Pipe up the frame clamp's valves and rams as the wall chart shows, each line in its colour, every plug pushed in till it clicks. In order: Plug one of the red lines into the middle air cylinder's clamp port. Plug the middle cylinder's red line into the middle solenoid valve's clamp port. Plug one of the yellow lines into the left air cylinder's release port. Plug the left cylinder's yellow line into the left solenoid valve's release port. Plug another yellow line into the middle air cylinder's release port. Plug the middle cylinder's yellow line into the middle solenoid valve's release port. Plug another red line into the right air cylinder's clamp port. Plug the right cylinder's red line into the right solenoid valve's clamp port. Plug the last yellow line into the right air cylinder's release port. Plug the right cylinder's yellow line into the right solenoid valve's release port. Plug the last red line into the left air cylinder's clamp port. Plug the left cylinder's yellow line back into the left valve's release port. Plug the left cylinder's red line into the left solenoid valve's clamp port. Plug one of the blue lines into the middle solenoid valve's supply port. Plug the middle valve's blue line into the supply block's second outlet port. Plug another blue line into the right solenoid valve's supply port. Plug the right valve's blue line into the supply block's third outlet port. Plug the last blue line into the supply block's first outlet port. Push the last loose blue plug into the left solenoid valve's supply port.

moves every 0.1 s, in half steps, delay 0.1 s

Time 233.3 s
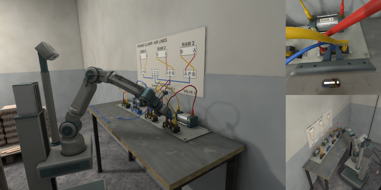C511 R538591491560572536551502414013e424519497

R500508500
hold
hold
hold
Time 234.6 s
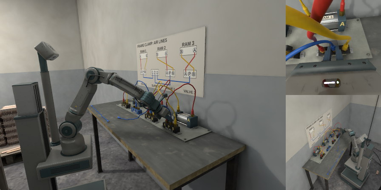C511 R538594491561570537551501414013e425520496

R500498500
R500494500
hold
hold
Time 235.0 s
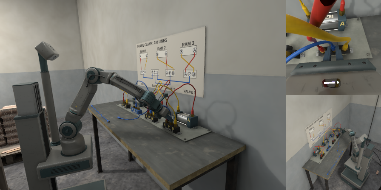C511 R538594491560572536551501414013e425520496

hold
R500500500500500500500
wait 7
R500500500500500500510
hold
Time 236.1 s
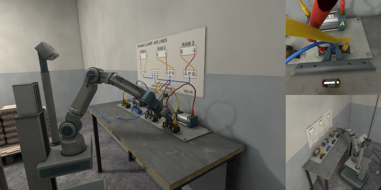C511 R538594491559572536551502414013e426520496

hold
hold
R493496497
R473482484
R448470474501500502500
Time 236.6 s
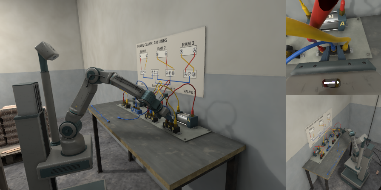C511 R538594491559572536551502414023e425519496

R426468483508504509500
R416476505514508522500
R422486530518512533500
R433496547523516540500
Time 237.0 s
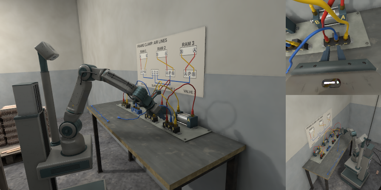C511 R523588488555574538548510413023e414514496

R438500555523516545500
R439498557520518547500
R440498559517518546500
R440500559514518545500
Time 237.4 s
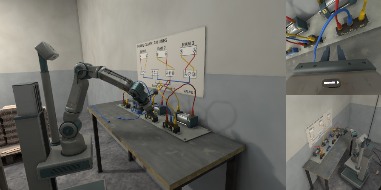C511 R509587499536582545529536411023e408512498

R442500558513518546500
R442498558513520546500
R442498558510520546500
R441498556505518546500
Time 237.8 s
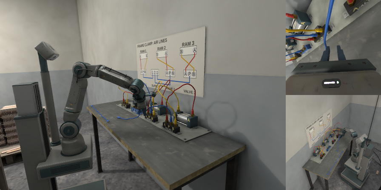C511 R497587511515586550502550413023e405511501

R441498556504518547500
R441496556504518547500
R441498556501518547500
R442502555496518547500
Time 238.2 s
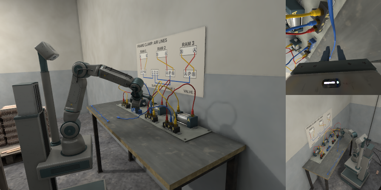C511 R483586523492585552472548417023e404510503

R442508555495518548500
R442512555494518546500
R443518552491516546500
R445522551489516547500
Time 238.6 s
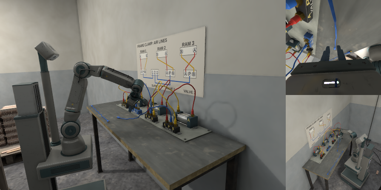C511 R471588535470581551446530421023e405511506

R450532548489514542500
R454538543489512535500
R463540535492508524500e516510525
R474536526497504514500
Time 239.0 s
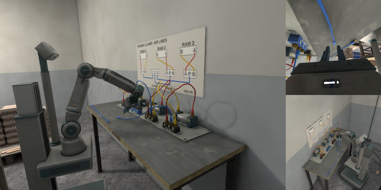C511 R460594545452573549433505426023e409513510

R486520516
hold
R500500500
hold
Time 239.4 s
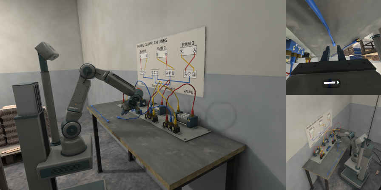C511 R456599549448570549431499427023e410514513

R497502502
R483510515500498500500
R470518528
R462522538500496500500
R458524538
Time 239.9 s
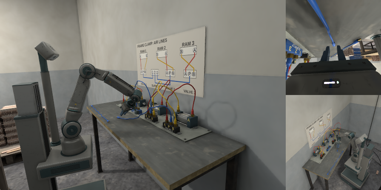C511 R453601552448570548432499427023e409513513

R464528532
R474528523
R486524516
R491520508
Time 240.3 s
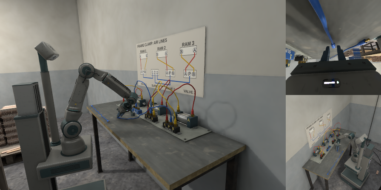C511 R445607559447570547433499426023e407513515

R497514502
R500510500
hold
hold
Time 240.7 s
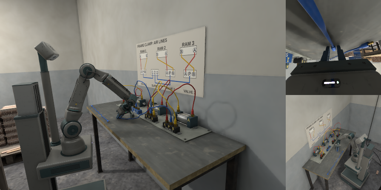C511 R444610560447570548433500426023e408513516

R500508500497498499477
hold
hold
hold
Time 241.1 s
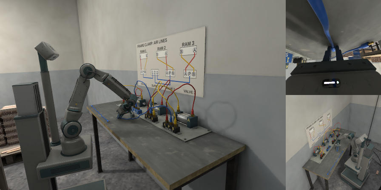C511 R444610560447570547434500425013e408513516

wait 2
R507484503501500494500
R514462508504496488500
R518454510507492474500
R522464510512488462500
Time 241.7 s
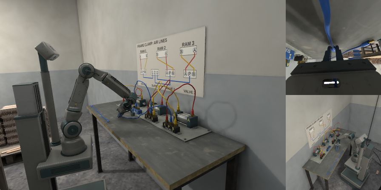C511 R446606561449572548434504425013e406512515

R526470512515486455500
R529472512514484454500
R530474514511484453500
R531476516508484453500
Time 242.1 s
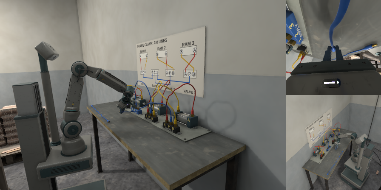C511 R451599564468580550448529420013e397509509

R531478516505482452500
R533480515503482451500
R535480514501482452500
R534480517499482453500
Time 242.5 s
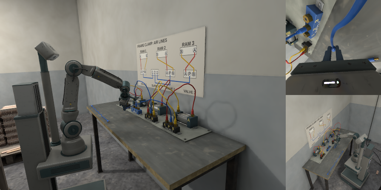C511 R458594567491585551473548416013e389507505

R534480517496480453500
R536480515494480452500
R536480515492482453500
R536482515489482453500
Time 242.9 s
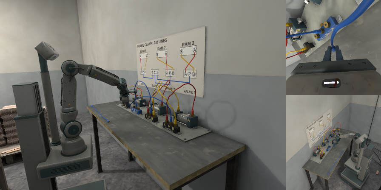C511 R465590571514586550504550413013e385507503

R536482515487482454500
R537482514484482456500
R537482514481484455500
R536484515480484456500
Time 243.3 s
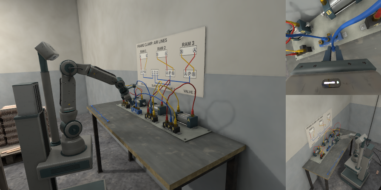C511 R473586574536582545531535412013e383506502

R535488514479486459500
R535490514479488463500
R534494517485490472500
R532500518491492482500
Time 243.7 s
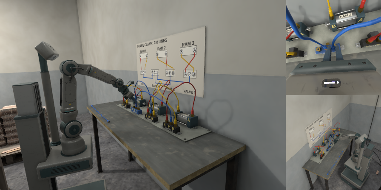C511 R481583577555574538548510413013e384507504

R521502511495496492500
R507500503498500497500
hold
hold
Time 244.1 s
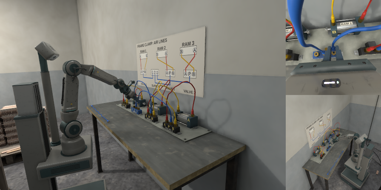C511 R485583580560571537551502414013e387507507

hold
hold
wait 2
R496514498
R492528498
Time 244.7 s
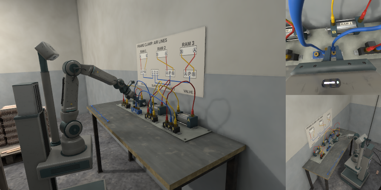C511 R485583580560571537551502414013e387507507

R493530500
R497522499
R500518500
R503514501
